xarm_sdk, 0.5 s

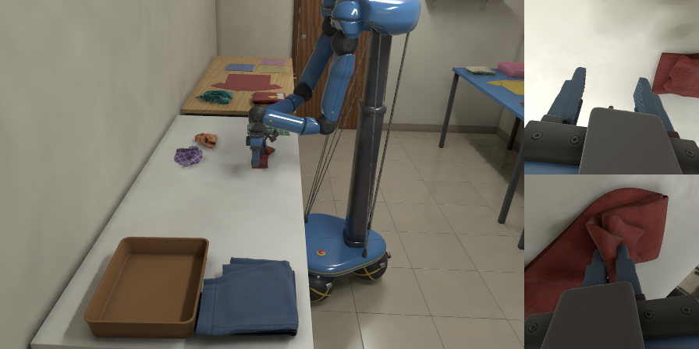R 417 41 31, -15 -40 -90, -43 -80 42, 15. L 443 274 82, 0 0 -100, -4 -100 0, 60. Base. Camera 375 2120 950, 2 -89 -45, -100 -3 2
right.set_servo_cartesian([416.9, 41.2, 31.0, 154.9, -3.3, -26.8])
right.set_gripper_position(138)
left.set_servo_cartesian([442.8, 273.8, 81.8, 179.9, -0.2, -2.5])
left.set_gripper_position(542)
base.move(0.0, 0.0, 0.0)

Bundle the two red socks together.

right.set_servo_cartesian([419.7, 45.6, 33.0, 155.4, -3.3, -27.0])
right.set_gripper_position(311)
left.set_servo_cartesian([442.7, 273.7, 81.9, 179.9, -0.2, -2.5])
